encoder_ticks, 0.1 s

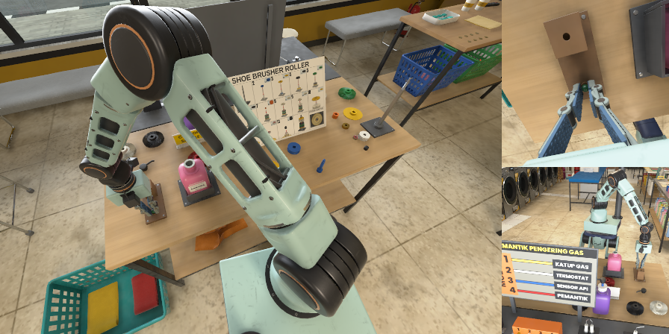R joints -32 47 24 102 -30 38 64, 352 381 839, 1 -1 -100, 16 -99 1, 13. Torso joints 377. Camera -10 118 1503, 56 -14 -82, -23 -97 0
1685,2578,2322,3206,1711,2485,2773,13,377

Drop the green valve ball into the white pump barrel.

1692,2562,2329,3208,1720,2498,2765,10,377
